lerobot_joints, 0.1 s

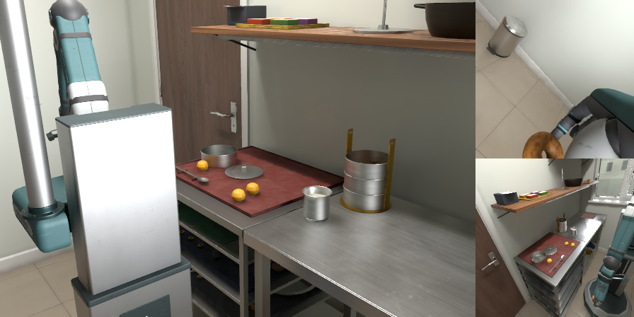R joints 10 25 127 -4 -12, 531 -74 99, -8 -11 -99, 100 -1 -8, 31, tips 15 15 124, 15 77 126, 6 45 62. Torso joints 732. Base. Camera -1059 385 636, 76 -57 -32, -60 -80 -2
{"j1.pos": 9.9, "j2.pos": 24.5, "j3.pos": 126.7, "j4.pos": -4.3, "j5.pos": -11.5, "grip.pos": 32, "thumb_x.pos": 15.4, "thumb_y.pos": 15.0, "thumb_z.pos": 124.2, "index_x.pos": 15.0, "index_y.pos": 77.3, "index_z.pos": 125.6, "middle_x.pos": 6.3, "middle_y.pos": 44.8, "middle_z.pos": 62.4, "t1.pos": 732.4, "forward.pos": 0.0, "left.pos": 0.0, "turn_left.pos": 0.0}

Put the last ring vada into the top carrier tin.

{"j1.pos": 9.9, "j2.pos": 24.4, "j3.pos": 126.9, "j4.pos": -4.4, "j5.pos": -11.5, "grip.pos": 16, "thumb_x.pos": 16.0, "thumb_y.pos": 26.3, "thumb_z.pos": 122.5, "index_x.pos": 16.1, "index_y.pos": 66.2, "index_z.pos": 123.6, "middle_x.pos": 6.3, "middle_y.pos": 44.8, "middle_z.pos": 62.3, "t1.pos": 732.4, "forward.pos": -53.4, "left.pos": 0.0, "turn_left.pos": 0.0}
